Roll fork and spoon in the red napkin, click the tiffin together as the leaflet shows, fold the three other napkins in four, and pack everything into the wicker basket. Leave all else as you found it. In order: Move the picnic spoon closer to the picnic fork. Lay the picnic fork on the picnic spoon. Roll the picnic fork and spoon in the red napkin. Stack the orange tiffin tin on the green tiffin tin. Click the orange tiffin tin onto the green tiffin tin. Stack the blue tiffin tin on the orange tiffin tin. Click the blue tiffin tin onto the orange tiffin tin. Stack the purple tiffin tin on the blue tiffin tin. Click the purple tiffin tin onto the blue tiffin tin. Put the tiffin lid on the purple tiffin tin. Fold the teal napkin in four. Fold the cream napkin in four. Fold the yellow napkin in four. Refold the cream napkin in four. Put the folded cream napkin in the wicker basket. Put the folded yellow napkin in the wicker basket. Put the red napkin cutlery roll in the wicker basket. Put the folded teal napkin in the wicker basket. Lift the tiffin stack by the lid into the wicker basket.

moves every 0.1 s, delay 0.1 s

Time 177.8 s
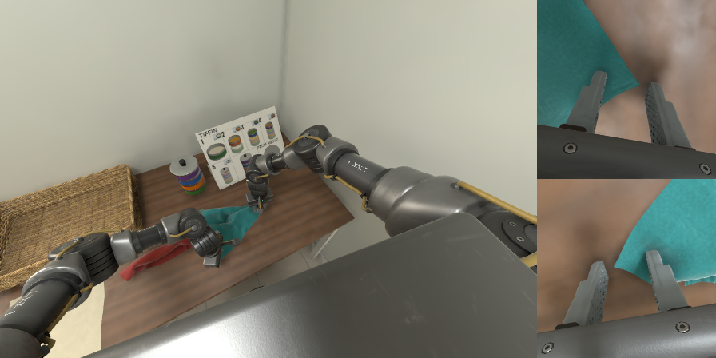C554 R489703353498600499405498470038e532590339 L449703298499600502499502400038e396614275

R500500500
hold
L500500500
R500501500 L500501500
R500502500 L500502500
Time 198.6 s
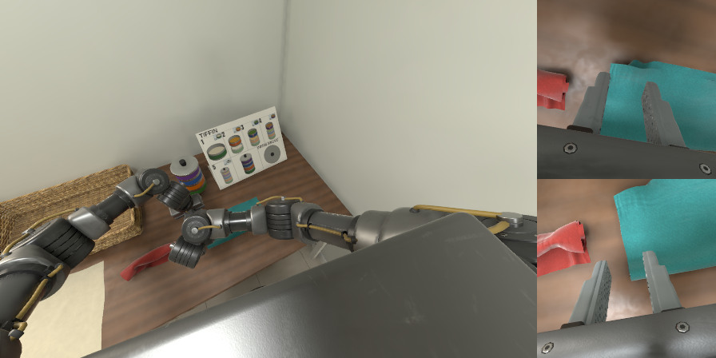C554 R434679311481586547589495545032e511618303 L424680336498598518589493546032e386601278

hold
hold
R500501500 L500501499
R500507500e498504503 L500506500e498504501
R500515500e498513502 L500515500e498513501
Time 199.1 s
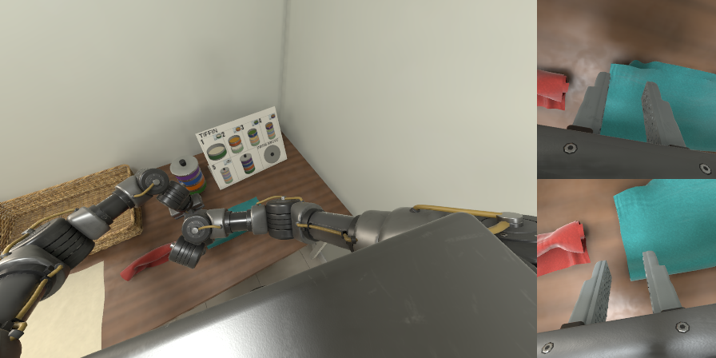C554 R434679311481586547589495545032e511618303 L424680336498598518589493546032e386602278

R500521500e500520501 L500522500e499520500
R500525500e500520502 L500525500e500522499
R500525500e500519502 L500524500e501522499
R500519500e501520501 L501519500e500520500
R500511500e501521499 L501511500e498516501
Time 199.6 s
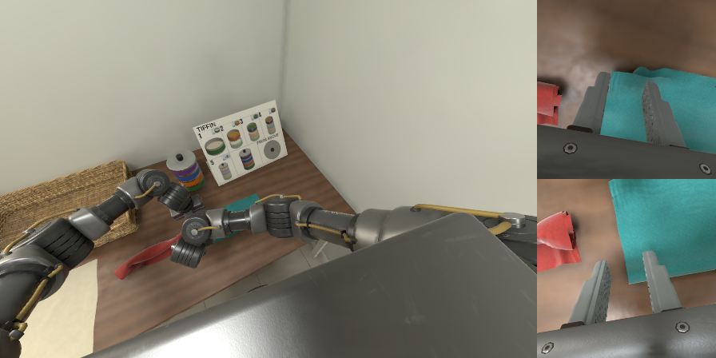C554 R434681311481586547589495545032e510617304 L424682336498598518589493546032e386602278

hold
hold
hold
hold
L500501500
